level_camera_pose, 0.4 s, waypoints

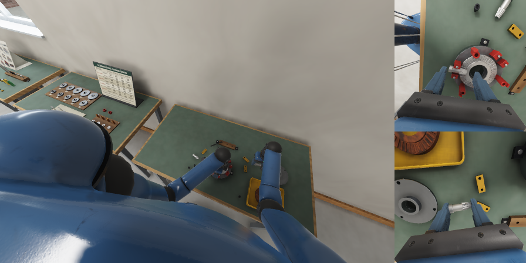R 399 840 326, 0 100 0, -96 0 27, 49. L 120 796 268, 0 100 0, 33 0 94, 62. Base. Camera 1759, 0 82 58, 100 0 0
R600710331500600500404500527049 L530699317500600500533500594062 B500500500

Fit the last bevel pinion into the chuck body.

R577698331500600500400500509039 L514697336500600500468500595062
